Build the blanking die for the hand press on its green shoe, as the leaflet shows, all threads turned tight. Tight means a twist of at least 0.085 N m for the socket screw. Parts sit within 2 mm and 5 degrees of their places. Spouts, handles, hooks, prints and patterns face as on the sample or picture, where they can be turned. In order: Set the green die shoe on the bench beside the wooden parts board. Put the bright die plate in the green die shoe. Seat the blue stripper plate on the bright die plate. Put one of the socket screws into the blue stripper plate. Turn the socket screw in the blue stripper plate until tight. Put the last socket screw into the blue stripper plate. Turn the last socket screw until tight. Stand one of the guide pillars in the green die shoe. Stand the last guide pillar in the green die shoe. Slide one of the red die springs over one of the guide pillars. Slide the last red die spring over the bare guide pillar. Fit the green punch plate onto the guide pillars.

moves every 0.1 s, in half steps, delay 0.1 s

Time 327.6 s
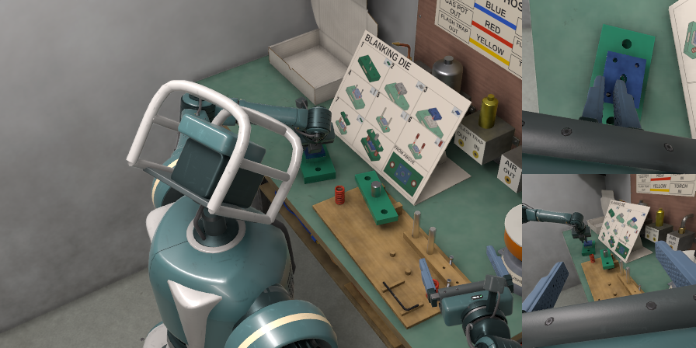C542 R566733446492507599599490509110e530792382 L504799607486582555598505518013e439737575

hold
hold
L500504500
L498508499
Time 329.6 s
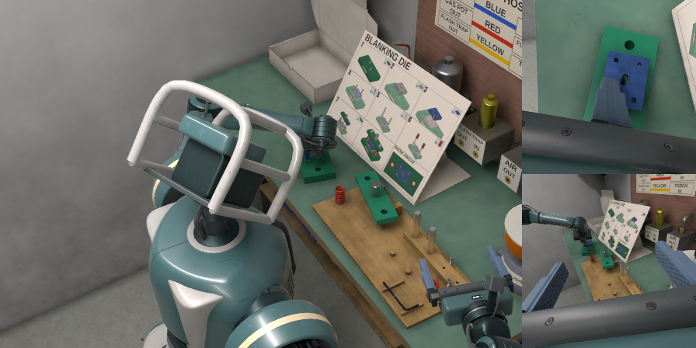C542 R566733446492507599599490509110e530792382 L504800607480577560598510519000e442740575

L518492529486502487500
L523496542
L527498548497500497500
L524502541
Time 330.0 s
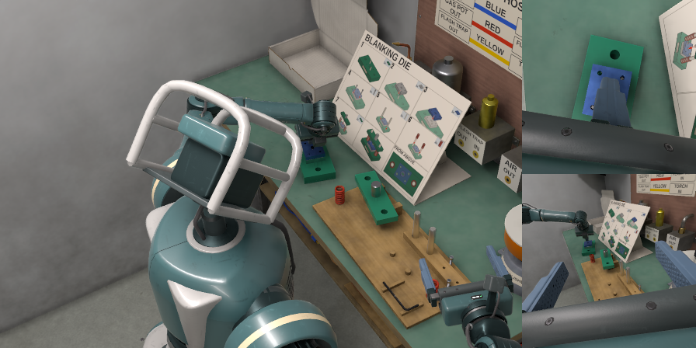C542 R566733446492507599599490509110e530792382 L508799615485582555598506518000e443739575

L514504528
L507502514
hold
hold
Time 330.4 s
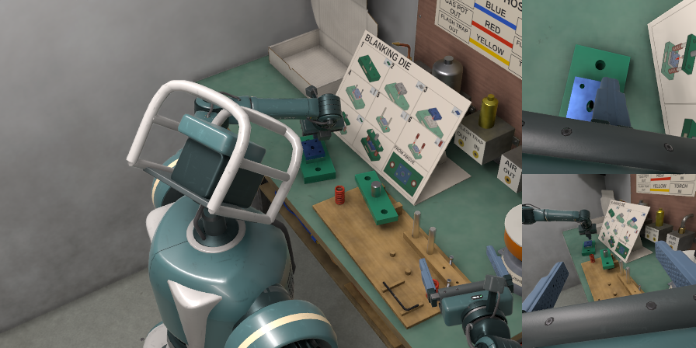C542 R566733446492507599599490509110e530792382 L511799620485582555598506518000e447740575

hold
L498512499492502492500
L496520498487502486500
L496522500489502491500
L498522499
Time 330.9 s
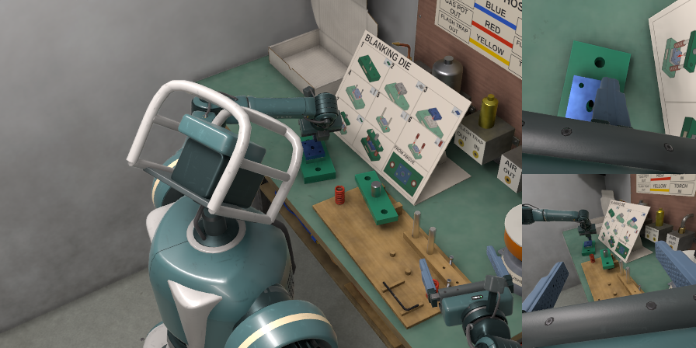C542 R566733446492507599599490509110e530792382 L511801620490586551599501517000e444739575

L498526499497500501500
L496536498497500503500
L496546498494500504500
L494552498493500506500
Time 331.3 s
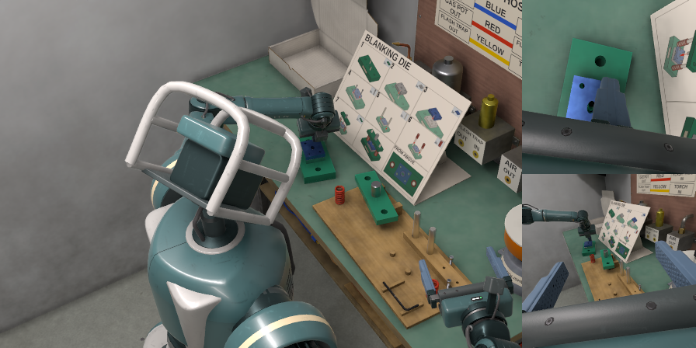C542 R565733445492507599599490509110e530792382 L511802620492587549599500517000e444740575

L493556497493500506500
L492560499
L492562499491502505500
hold
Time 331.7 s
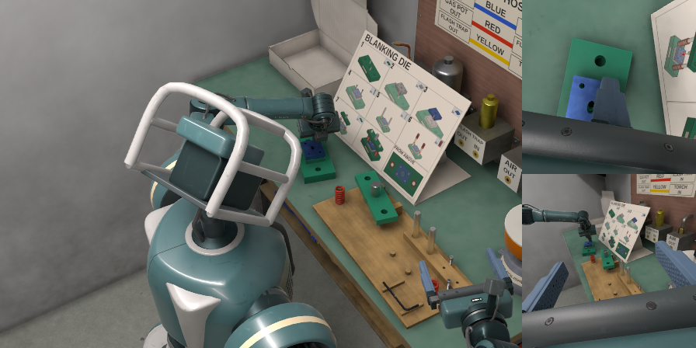C542 R565733444492507599599490509110e530792382 L511802620492587549599500517000e445740575

hold
L493538497e506502500
L492512494491500505524e499490502
L493478480492500503500
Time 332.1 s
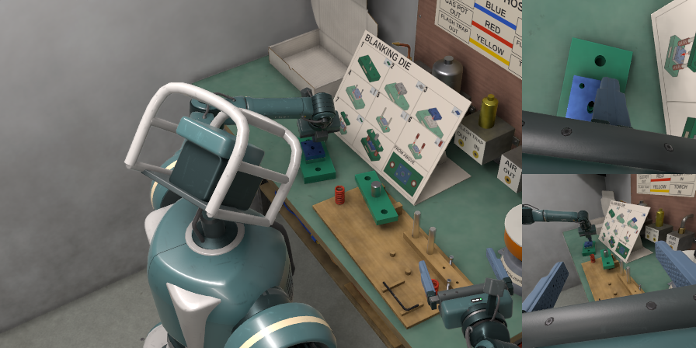C542 R565733445492507599599490509110e530792382 L511802620491587549599501517000e445740575

L493446460494498500500
L498440432496498494500
L502466408497496492500
L502486397499496493500
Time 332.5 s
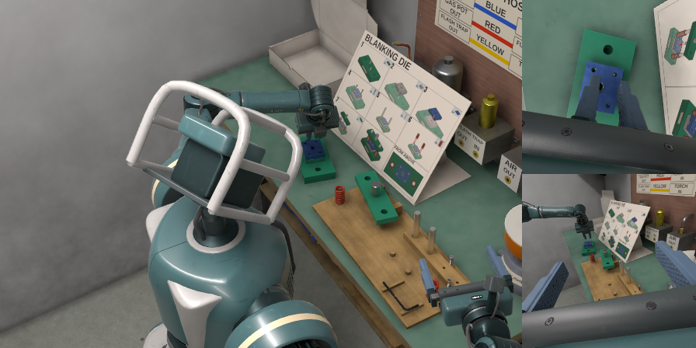C542 R566733446492507599599490509110e530792382 L510794611492589545598500517024e440736575

L505496391499496491500
L513500393498496488500
L521500394497496488500
L530502398497496486500
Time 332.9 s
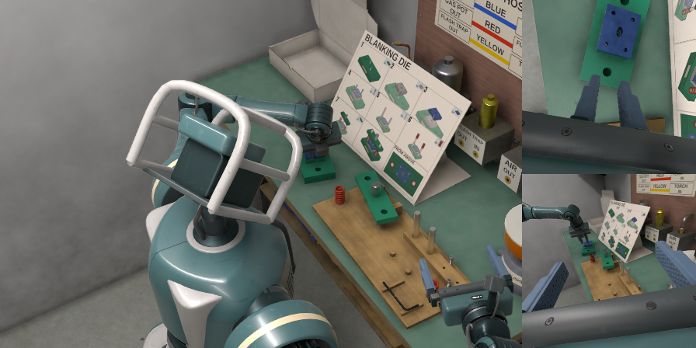C542 R566733446492507599599490509110e530792382 L511792588498590544598492520024e438736575

L536502398497498486500e541514500
L540500400495498487500e553514498
L545500399491498485500e561520493
L548500401489498485500e565520490
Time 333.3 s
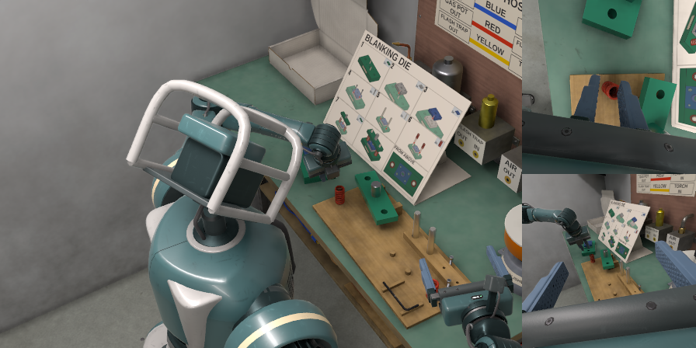C542 R566733446492507599599490509110e530792382 L518792565507591542596483523024e447739575

L552500402488498486500
L556500404487498486500
L556502404487498486500
L557502405487498486500
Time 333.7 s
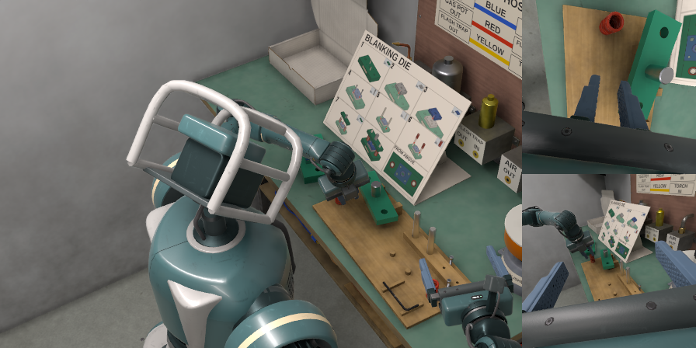C542 R566733446492507599599490509110e530792382 L530792543516593534593474526024e462744572

L561500406484498487500
L563498412482498490500e572516463
L564500414481496494500e572512459
L569500414481496499500e576512449
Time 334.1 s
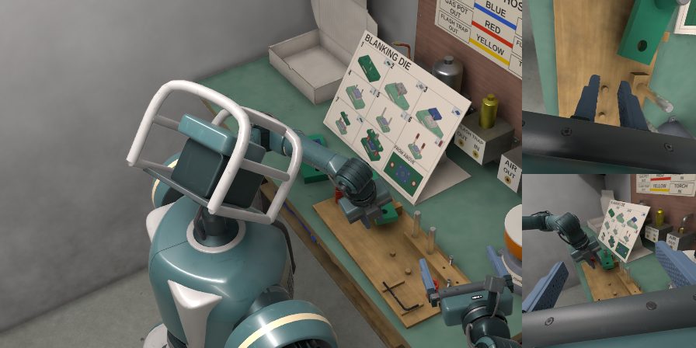C542 R566733446492507599599490509110e530792382 L543792522524594523590469531024e479749564

L571500419481496503500
L577500426484496508500
L583500433485496511500
L579504440487496516500
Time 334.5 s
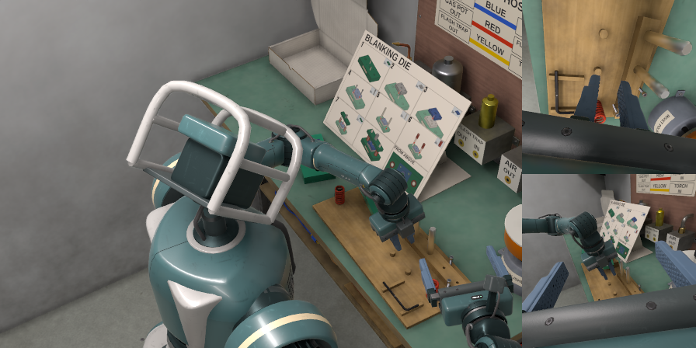C542 R566733446492507599599490509110e530792382 L558792504521597511589477539024e495751551

L571510450489496517500
L558518459491496516500
L548524468494496515500
L535528478495498511500
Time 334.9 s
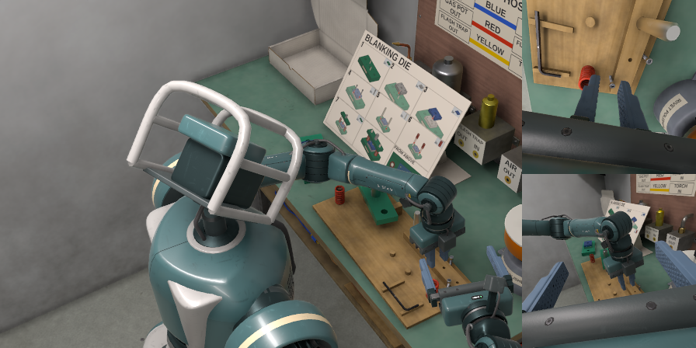C542 R566733446492507599599490509110e530792382 L574794492508600503590492543024e509750533

L523526488496498509500
L511516494
hold
hold
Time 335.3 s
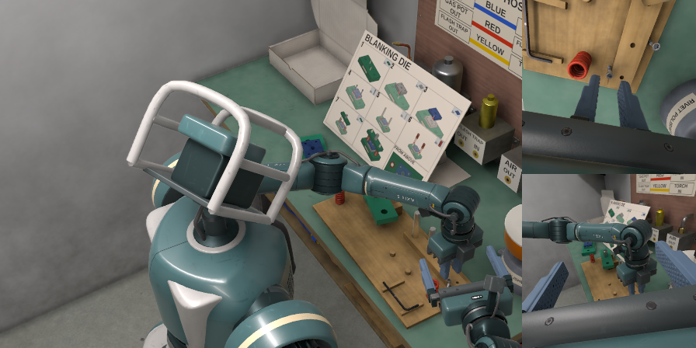C542 R566733446492507599599490509110e530792382 L579799488500600500589500545024e513749524

hold
hold
L499518502502500501500
L499534502
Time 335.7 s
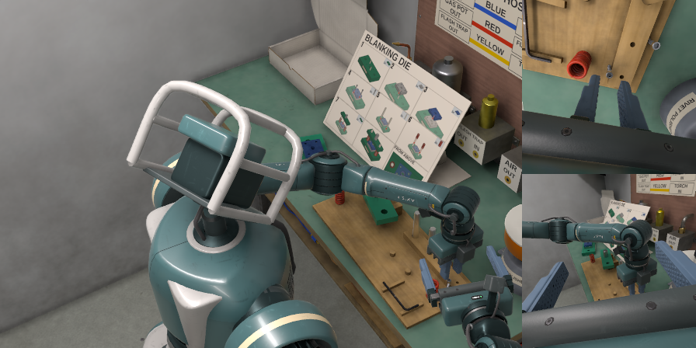C542 R566733446492507599599490509110e530792382 L579799488500600500590500545024e513749524

L501536503
L502528501
L500516500
hold
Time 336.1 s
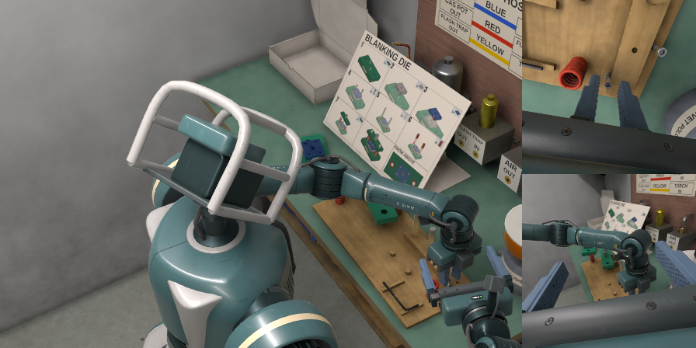C542 R566733446492507599599490509110e530792382 L579806488500600501589500545024e513752523

hold
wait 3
L500498500
hold
hold
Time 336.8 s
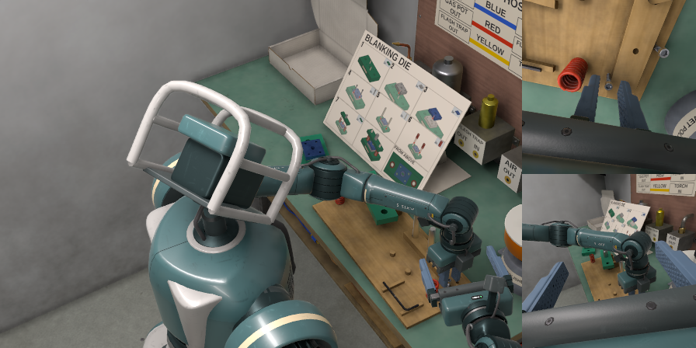C542 R566733446492507599599490509110e530792382 L579806488500600501590500545024e513752523

hold
L500500500499500502476
hold
L500500500500500500500
hold
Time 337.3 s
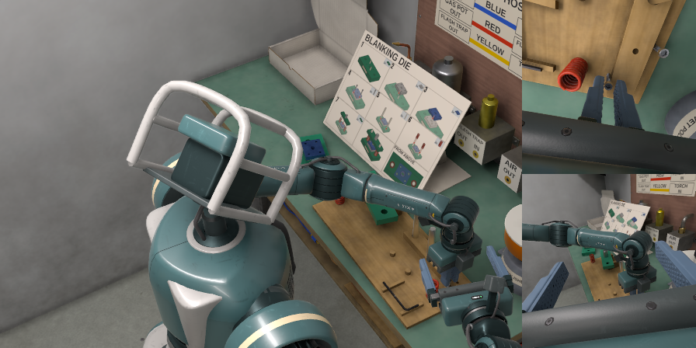C542 R566733446492507599599490509110e530792382 L579806488499600501590500545010e513752523

hold
hold
hold
hold
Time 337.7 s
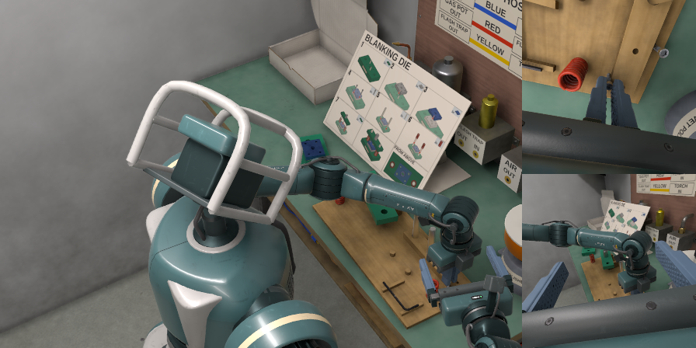C542 R566733446492507599599490509110e530792382 L579806488499600501590500545008e513752523

L500478500
L497454501501500498500
L488434512501500487500
L477430529499500478500
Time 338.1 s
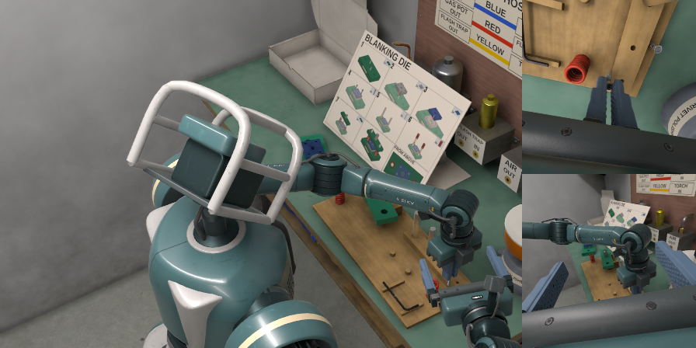C542 R566733446492507599599490509110e530792382 L579799489501600501590498544008e513750524

L457446551500500474500
L441468564501500472500
L431484571503500473500
L431494575506500476500
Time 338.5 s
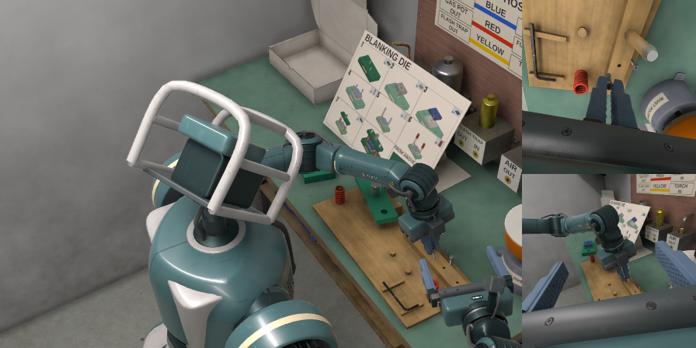C542 R566733446492507599599490509110e530792382 L568789501523597501587479544008e502750544

L434498579509500480500
L438496580510498482500
L438496585508490486500
L440498585506482492500
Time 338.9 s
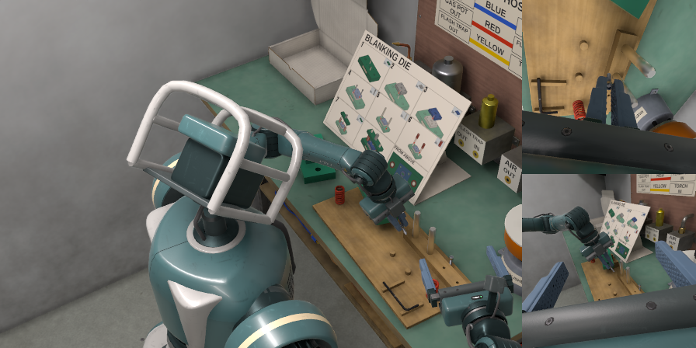C542 R566733446492507599599490509110e530792382 L554788519538592508582463544008e481752562

L441498588504476495500
L441498588503474497500e415476532
L442498591503474499500e415470527
L445498590502474501500
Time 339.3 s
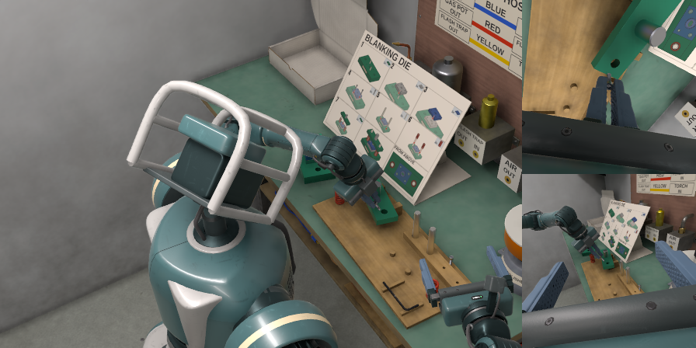C542 R566733446492507599599490509110e530792382 L541787539539590517571458557008e461748571

L445498590501474503500
L444498591501474503500
L444496591501474503500
L446498592498474504500
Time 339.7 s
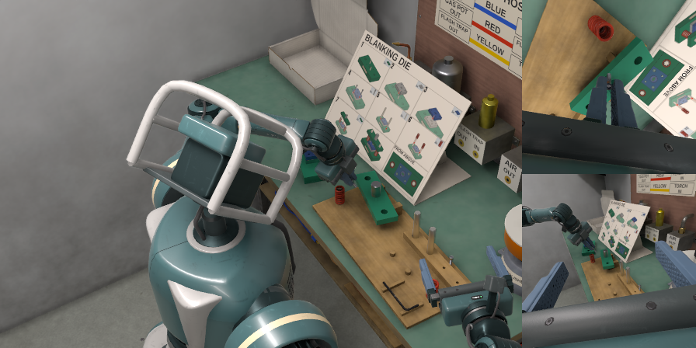C542 R566733446492507599599490509110e530792382 L529787559534591526559458570008e443742574

L448498593495474507500
L449498591492474508500
L450498594491472511500
L452500593486474512500
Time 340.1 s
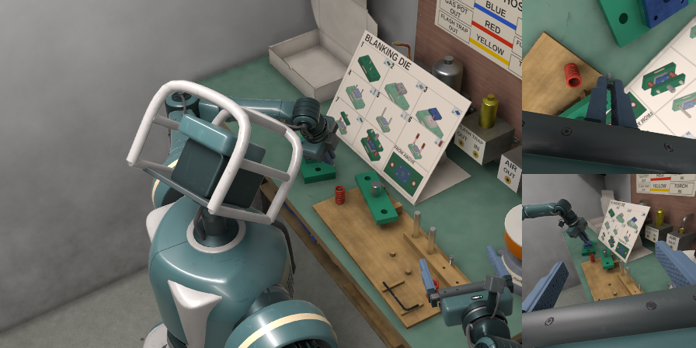C542 R566733446492507599599490509110e530792382 L517786580524593527545464582008e431736574

L458500591482474512500
L462500590481474514500
L469504585479476513500
L473510580479478513500e533506505
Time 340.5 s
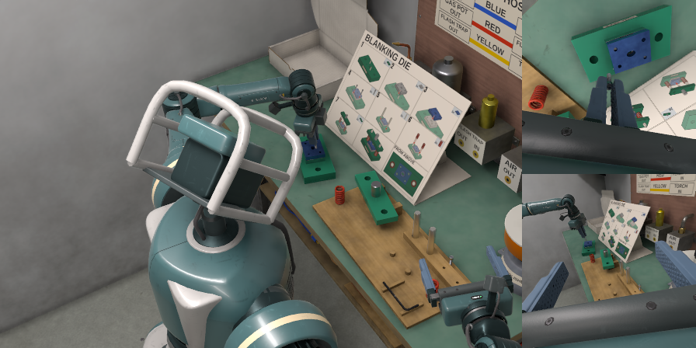C542 R566733446492507599599490509110e530792382 L508786601509598517530481593008e429735574

L477518566483482510500
L482524553485484509500
L486528538486486507500
L492524525491490505500
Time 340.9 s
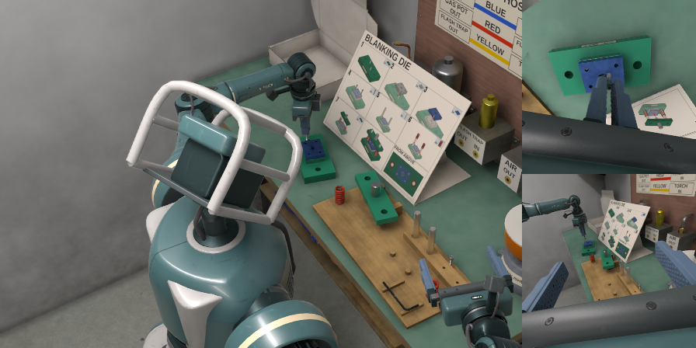C542 R566733446492507599599490509110e530792382 L504791614500600503518497598008e437737575

L495514511497496503500
hold
hold
hold
L499502502
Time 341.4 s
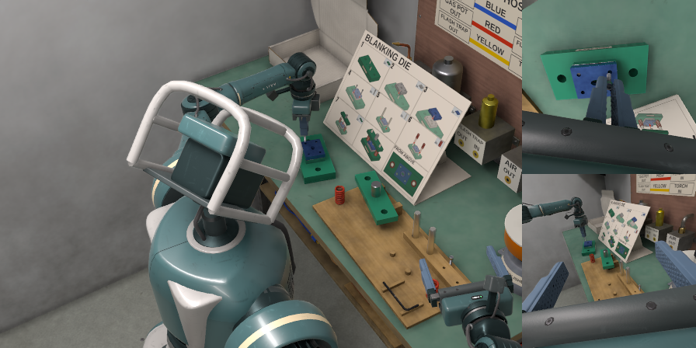C542 R566733446492507599599490509110e530792382 L503793616498600500515500599008e440738575

L501504503
L501508503498500499500
L501510503
L500510500
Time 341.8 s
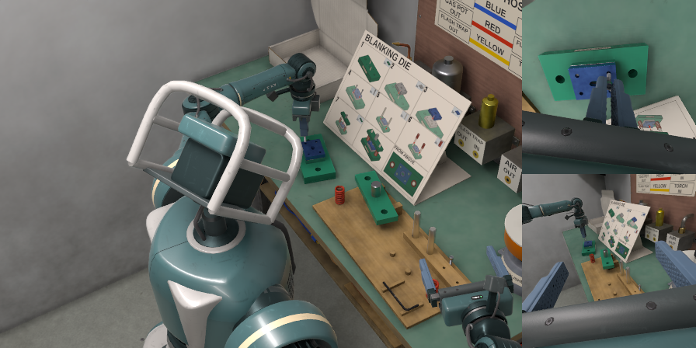C542 R566733446492507599599490509110e530792382 L503794617499600500515500599008e441739575

L501510498
L500510500
L500510500
L500512500
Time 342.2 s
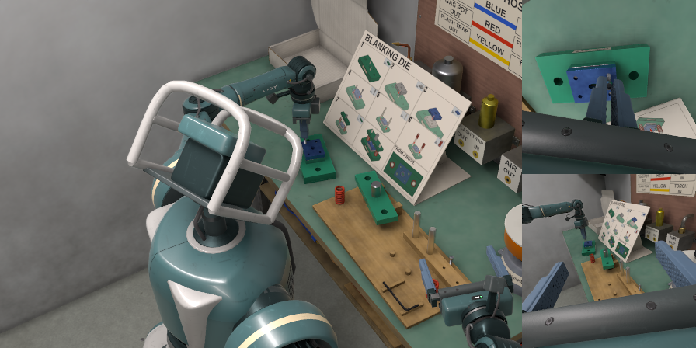C542 R566733446492507599599490509110e530792382 L503797617499600500515500599008e441739575

L500512500
L500512500
L500510500
L500510500
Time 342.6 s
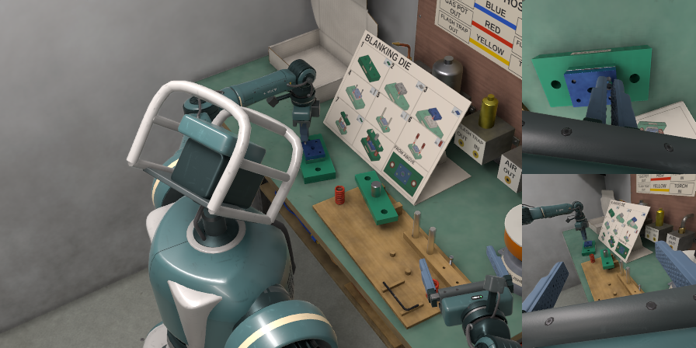C542 R566733446492507599599490509110e530792382 L503799617499600500515500599008e441740575

L500510500
L501512498
L500510500
L500508500
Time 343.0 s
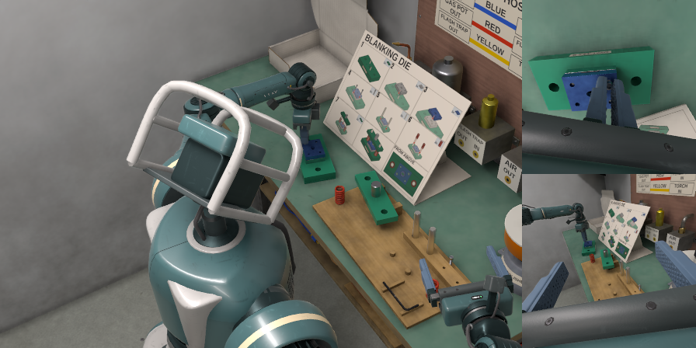C542 R566733446492507599599490509110e530792382 L503802616499600500515500599008e441741575

hold
hold
L500502500500544500500
L499502502500590500500
